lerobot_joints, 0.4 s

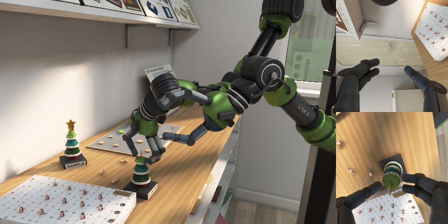R joints -44 36 64 -44 -91 -104, 578 139 906, 6 -5 -100, -80 60 -8, 37, tips 0 -28 129, 12 27 130, -12 26 130. L joints 15 -16 144 0 -85 0, 507 338 1092, 96 26 -13, -13 -3 -99, 53, tips 0 35 145, 12 -35 146, -12 -35 146. Torso joints 641. Base. Camera 512 907 1265, -1 -96 -26, -100 0 4
{"right_j1.pos": -44.0, "right_j2.pos": 35.8, "right_j3.pos": 64.5, "right_j4.pos": -43.7, "right_j5.pos": -91.2, "right_j6.pos": -103.5, "right_grip.pos": 30, "right_thumb_x.pos": 0.0, "right_thumb_y.pos": -27.9, "right_thumb_z.pos": 128.9, "right_index_x.pos": 11.5, "right_index_y.pos": 26.6, "right_index_z.pos": 130.4, "right_middle_x.pos": -11.5, "right_middle_y.pos": 26.4, "right_middle_z.pos": 130.1, "left_j1.pos": 15.3, "left_j2.pos": -15.8, "left_j3.pos": 143.7, "left_j4.pos": 0.1, "left_j5.pos": -85.3, "left_j6.pos": -0.2, "left_grip.pos": 42, "left_thumb_x.pos": 0.0, "left_thumb_y.pos": 35.4, "left_thumb_z.pos": 145.3, "left_index_x.pos": 11.5, "left_index_y.pos": -34.7, "left_index_z.pos": 146.4, "left_middle_x.pos": -11.5, "left_middle_y.pos": -34.7, "left_middle_z.pos": 146.4, "t1.pos": 640.9, "forward.pos": 0.0, "left.pos": 0.0, "turn_left.pos": 0.0}

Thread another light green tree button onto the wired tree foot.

{"right_j1.pos": -42.6, "right_j2.pos": 36.9, "right_j3.pos": 70.4, "right_j4.pos": -40.6, "right_j5.pos": -96.2, "right_j6.pos": -108.9, "right_grip.pos": 30, "right_thumb_x.pos": 0.0, "right_thumb_y.pos": -28.0, "right_thumb_z.pos": 128.8, "right_index_x.pos": 11.5, "right_index_y.pos": 26.8, "right_index_z.pos": 130.3, "right_middle_x.pos": -11.5, "right_middle_y.pos": 26.5, "right_middle_z.pos": 130.0, "left_j1.pos": 15.3, "left_j2.pos": -15.8, "left_j3.pos": 143.7, "left_j4.pos": 0.1, "left_j5.pos": -85.3, "left_j6.pos": -0.2, "left_grip.pos": 42, "left_thumb_x.pos": 0.0, "left_thumb_y.pos": 35.8, "left_thumb_z.pos": 145.3, "left_index_x.pos": 11.5, "left_index_y.pos": -34.3, "left_index_z.pos": 146.2, "left_middle_x.pos": -11.5, "left_middle_y.pos": -34.3, "left_middle_z.pos": 146.2, "t1.pos": 640.9, "forward.pos": 0.1, "left.pos": -0.1, "turn_left.pos": 0.0}
